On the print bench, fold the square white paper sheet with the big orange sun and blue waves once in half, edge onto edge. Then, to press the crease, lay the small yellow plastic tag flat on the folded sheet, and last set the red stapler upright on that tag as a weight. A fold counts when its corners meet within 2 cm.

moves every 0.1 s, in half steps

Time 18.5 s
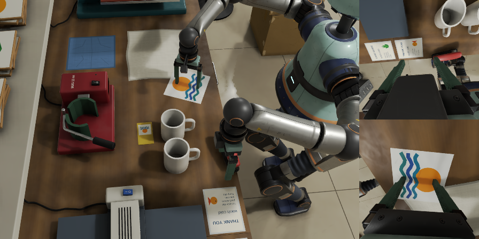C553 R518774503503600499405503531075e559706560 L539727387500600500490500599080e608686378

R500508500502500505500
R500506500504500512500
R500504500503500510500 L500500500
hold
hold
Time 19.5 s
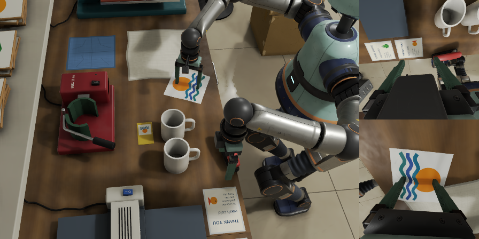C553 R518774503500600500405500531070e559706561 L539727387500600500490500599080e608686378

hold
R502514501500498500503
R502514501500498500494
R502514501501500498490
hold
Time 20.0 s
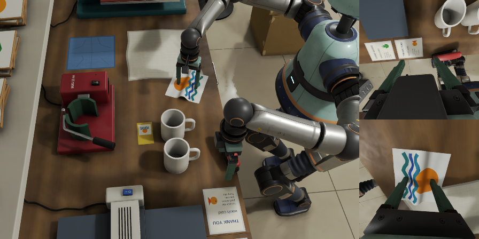C553 R517774503500600500405500531058e559706561 L539727387500600500490500599080e608686378

R502514501500500500503
hold
hold
hold
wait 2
R502514501501500498490
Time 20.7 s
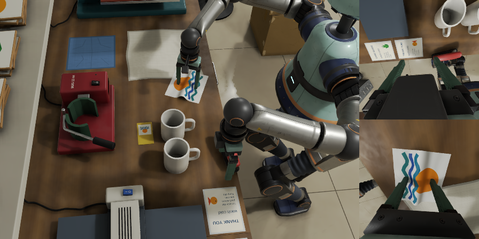C553 R517774503500600500405500531061e559706561 L539727387500600500490500599080e608686378

R502514501501500498490
hold
hold
R504514501501498498490
R504514501501498498490
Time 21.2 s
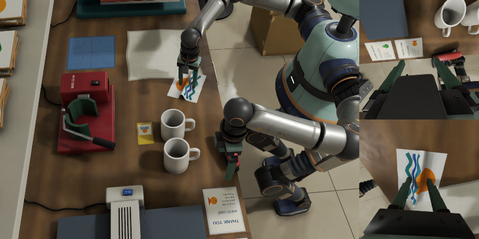C553 R517774503500600500405500530042e559706561 L539727387500600500490500599080e608686378

hold
R502514501500500500503
R502514501500500500494
hold
R502514501501500498490
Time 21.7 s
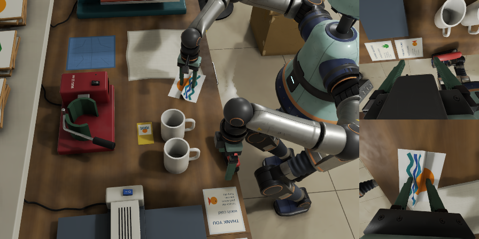C553 R518774503500600500405500531035e559706561 L539727387500600500490500599080e608686378

hold
R501510503500500500492
R501500503
R499490502502500501490
R500482500502500501490
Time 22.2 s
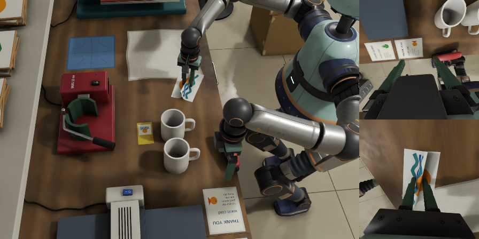C553 R518774504500600500405499531018e559705561 L539728387500600500490500599080e608686378

R501480498500500500491
R500482500500500500491
R500482500500500500495
R500480500
R500478500
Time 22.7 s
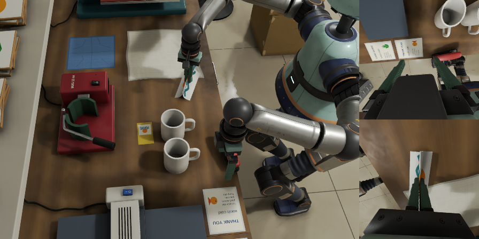C553 R518768503499600500405499531002e559703561 L539727387500600500490500599080e608686378

R500476500
R500474500
R500470500
R500474500
hold
